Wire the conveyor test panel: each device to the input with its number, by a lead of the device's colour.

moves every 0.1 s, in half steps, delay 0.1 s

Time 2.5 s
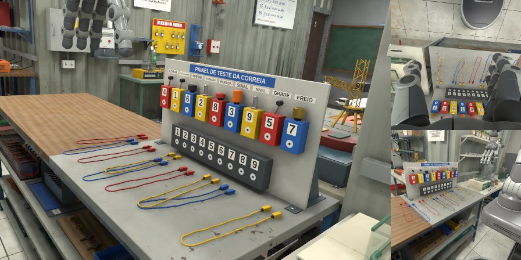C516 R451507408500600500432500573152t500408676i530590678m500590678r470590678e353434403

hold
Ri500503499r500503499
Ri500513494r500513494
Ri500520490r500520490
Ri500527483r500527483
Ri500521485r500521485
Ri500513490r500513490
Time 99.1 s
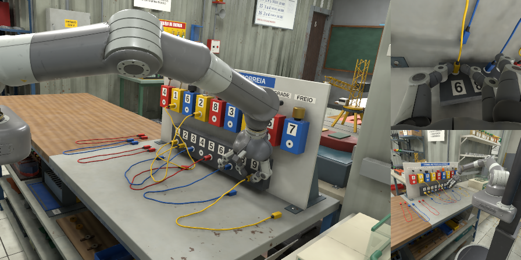C516 R550599482510591540425480563014t500482675i530594677m500520677r470594676e468503396

R484414463494500501500t500495501i500522487m500502501r500517491
R476416471486500502500t500496501i500522486r500516490
R466428482476498502500t500497501i500514490r500515489e474430521
R452456500471498501500i500508493m500501500r500513490
R443486512469498502500i500505496m500501500
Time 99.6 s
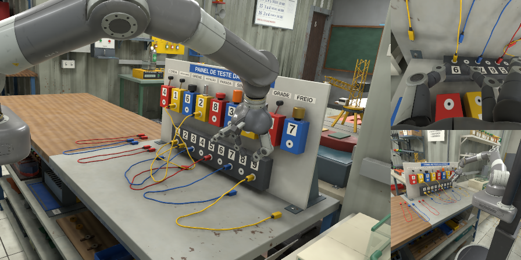C516 R543578475509595528425488565021t500477676i530620661m500521678r470617663e461484397

R451518519470500504500r500505496
R465546523472500503500
R479576524476498502500
R491590521480498501500
R496580516
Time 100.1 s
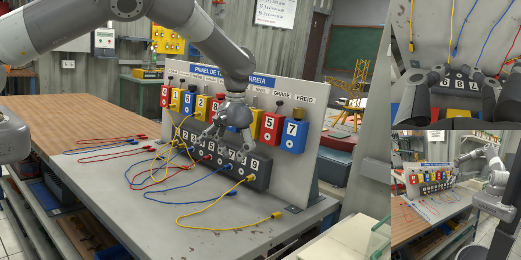C516 R533590479507600504425503566022t500476676i530624657m500522678r470624657e463484414

R497558513i500500499e516532514
R499528504500500498500e509518502
Ri500501499
hold
hold
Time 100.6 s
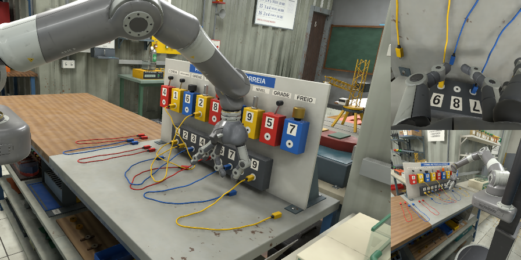C516 R533600481508600500425506565022t500476676i530624657m500522678r470624657e466489417

R492514508500498500500
R483530515500496500500
R488542509500494500500
R501544498500492500500
R521532484
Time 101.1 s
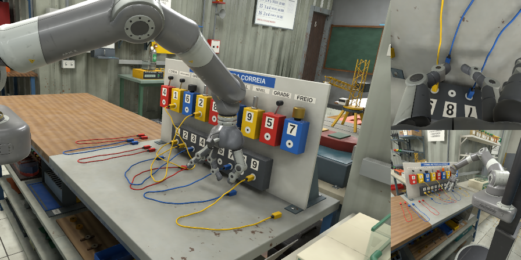C516 R530607483507600500422506563022t500476676i530625657m500522678r470624657e467493418

R531518476
R521516484
R501522498
R497516503t500499500
hold
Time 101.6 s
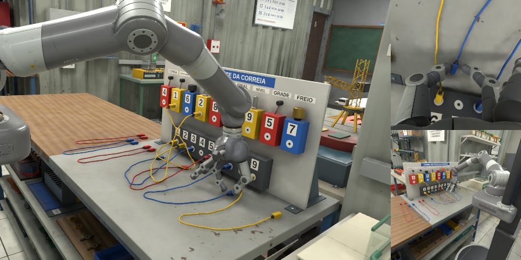C516 R534614480507600501421505562022t500476676i530625657m500522678r470624657e469497418

hold
hold
R500504500
R500508500t500504500m500496500
R500508500
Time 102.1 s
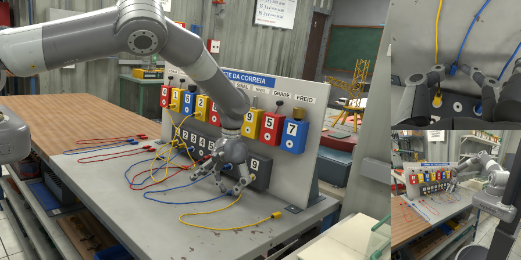C516 R534614480508600501421506562021t500476676i530625657m500521677r470624657e469497418

R501510498t500505500
R501512498t500505500m500496501
R503512495t500504500
R503514495t500504500
Rt500505498i500499501m500493498
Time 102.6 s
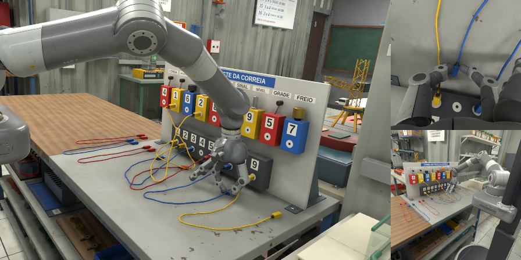C516 R534614481507600501421505562012t500482676i530625657m500518678r470624657e469497418

Rt500517492i500494505m500474488r500495505
R503508495t500528485i500493506m500458476r500493506
R498484492t500531483i500492506m500455472r500493506e497490488
R493456489t500530484i500492506r500492506
R486424487502500500500i500492506m500456473r500492506
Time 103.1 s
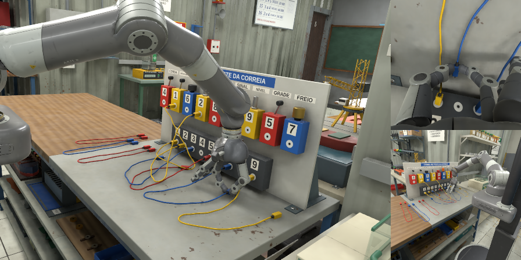C516 R534610479508600501421506562007t500485674i530615664m500516676r470616664e468494415

R484414486i500492505r500492506
R491442490i500492505r500492505
Ri500492505r500493505
Ri500492505r500495503
R500500500500500500500i500492505r500496502
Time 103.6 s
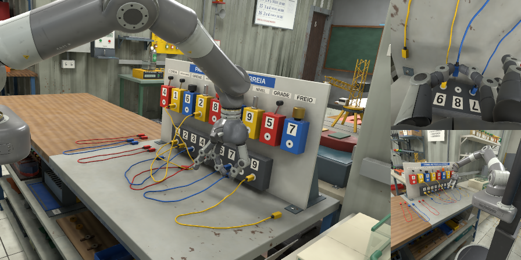C516 R532598477508600502421505562007t500486674i530603672m500516676r470606672e464486412

Ri500494503r500500499
R500500500r500498501
Rr500496502
Ri500497501r500494503
hold
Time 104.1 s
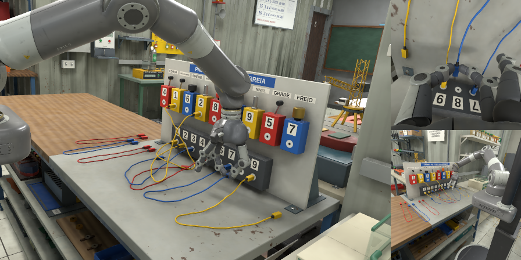C516 R532598477508600502421505562007t500486674i530597675m500516676r470601674e464486412

R498476492504500499500
R499436480510500498500r500497501
R508410465516502496500e467456434
R520410456519504495500e469468425
R535420452521502495500e472480429
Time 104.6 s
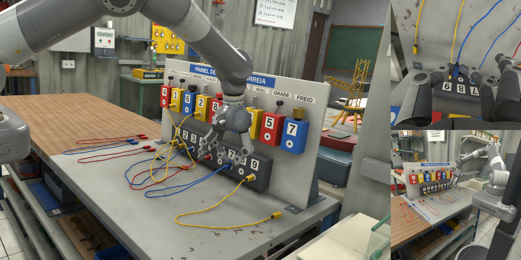C516 R533583471511599510422502563007t500486674i530595676m500516676r470596676e460479404

R547426451521502495500e477492436
R558432452519502495500e489508447
R569442456517502496500
R578464468516502496500
R585486485509502496500
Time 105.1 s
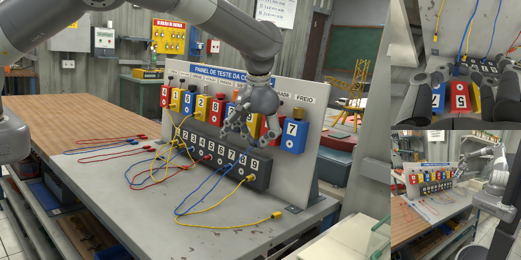C516 R551564458516594529423494564007t500486674i530595676m500516676r470595676e456481388

R573508502505502497500
R551524516
R531524515
R512512507
hold
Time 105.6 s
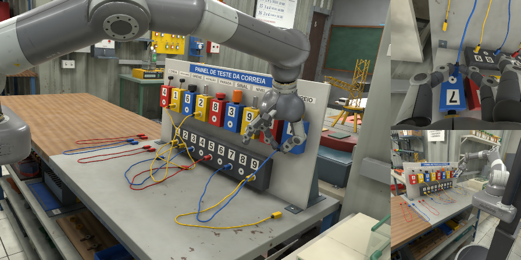C516 R564568460518593531424493564007t500486674i530595676m500516676r470595676e464490395

hold
R498500500
hold
R502500501
R507500502500504500500
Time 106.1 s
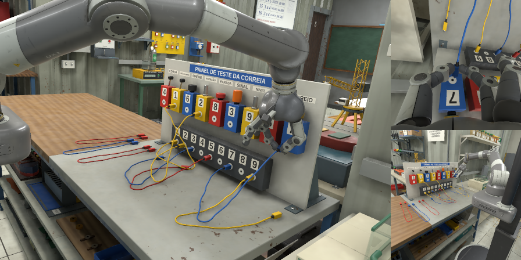C516 R564568460518593531424493565007t500486674i530595676m500516676r470595676e463490395

R510500506
R508500508
R509500510
R509500510
R508498506
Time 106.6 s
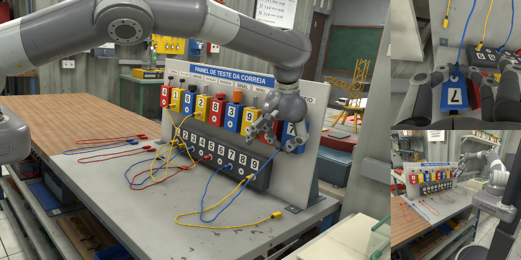C516 R566568462518593531425493566007t500486674i530595676m500516676r470595676e465491398

R505490505
R504486507
R504484507
R506486509
R507490513
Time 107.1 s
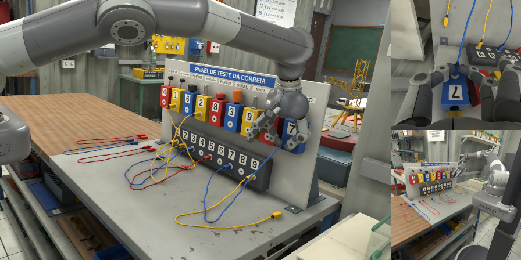C516 R567566462518594530425493566007t500486674i530595676m500516676r470595676e465492400

R510494516
R514496521
R512496522
R511498520
R511500520
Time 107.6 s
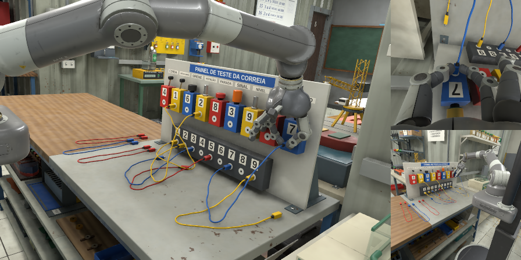C516 R568565463518594530425493566007t500486674i530595676m500516676r470596676e466493403

hold
hold
R502500510t500515493m500475489
R497500503t500500501m500499500
R497500503t500499500m500501500
R499500504t500498500m500502500
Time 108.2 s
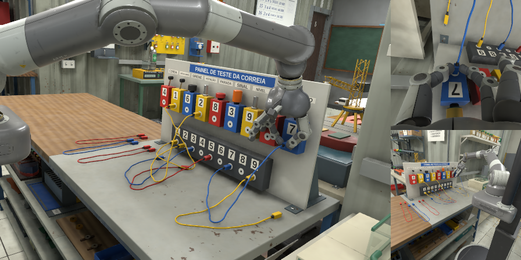C516 R568565463518594530425494566010t500484675i530595676m500517677r470595676e466492402

R500500502500502500500t500498499m500503500
hold
R498498500t500499499
R498494499m500499500
R492474492
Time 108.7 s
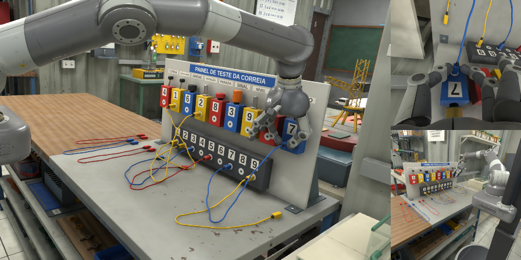C516 R568564463519593530425494566015t500481674i530595676m500520677r470596676e465491401

R484450487e485474483
R466430488t500497501i500514493m500501500r500513493
R445424495t500496501i500520489r500520489
R427440512t500495502i500519488m500502501r500520488
R415464530500498502500i500514490m500502501r500514489
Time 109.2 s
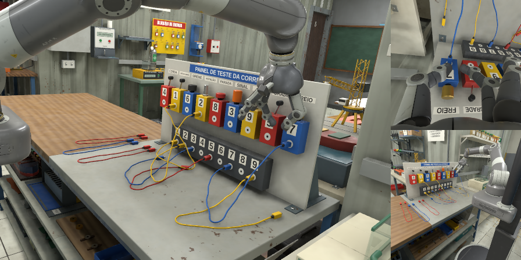C516 R556548462519593530426494567019t500478675i530612667m500520677r470614666e456477394

R410490546i500511491r500508493e459452477
R412508551i500508494r500507494e465462484
R412518553t500499500i500505496e469466491
R413520555502498500500
R414522553
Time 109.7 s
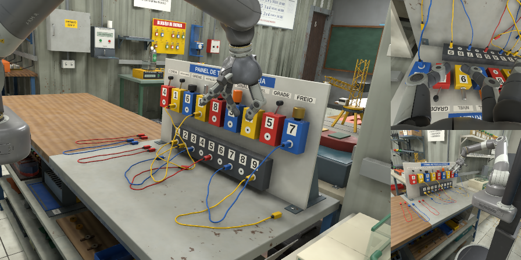C516 R531550476519593531425494566022t500476676i530625657m500521678r470624657e446465391

R414522553
R416522552
R416524550
R414524551
R414524551502498500500e482482519
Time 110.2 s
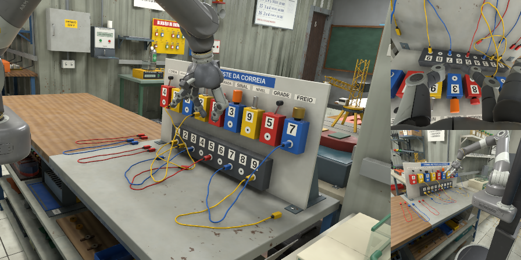C516 R507556491519593531425494566022t500476676i530625657m500521678r470624657e439456396

R414526551
R413526549
R414526551502498500500
R416528550
R415528548
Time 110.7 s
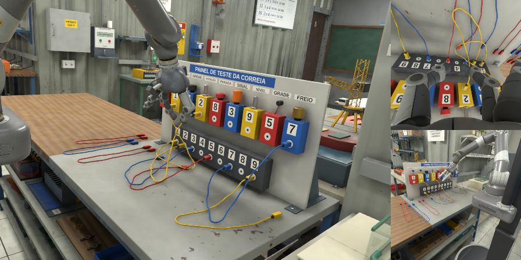C516 R483564505520592532424494565022t500476676i530625657m500521678r470624657e433450406

R415528548500498502500
R413530549
R415532547502498500500
R415534547e483490562
R419538546e490498565
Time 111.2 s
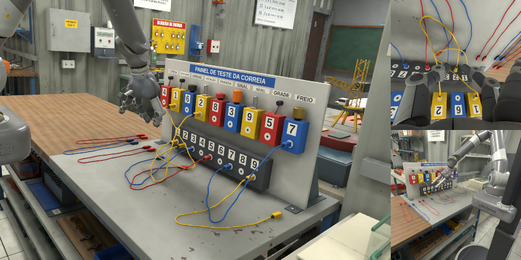C516 R459573519520592533423493564022t500476676i530625657m500521678r470624657e427446422

R431550544e508512564
R441564544500498500500e525528566
R458576544e528536576
R474586542502500500500e527544582
R487592536e535554580
